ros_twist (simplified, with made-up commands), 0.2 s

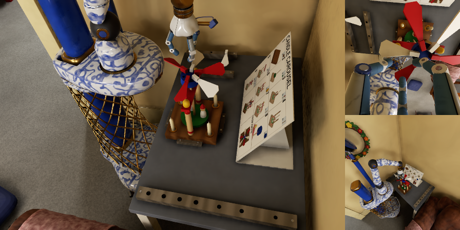R 389 26 1091, -7 1 -100, -14 -99 0, 50, tips 0 -33 147, 29 17 147, -28 16 147. Base. Camera 839 -630 1694, -43 49 -75, 84 52 -14

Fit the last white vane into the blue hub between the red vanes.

twist: {linear: {x: -0.030, y: 0.240, z: -0.034}, angular: {x: 0.00, y: -0.08, z: 1.15}}
gripper: {position: 0.052}
thumb: {thumb_x: 0.000, thumb_y: 0.000, thumb_z: 0.000}
index: {index_x: 0.000, index_y: 0.000, index_z: 0.000}
middle: {middle_x: 0.000, middle_y: 0.000, middle_z: 0.000}
cmd_vel: {linear: {x: 0.000, y: 0.000}, angular: {z: 0.00}}
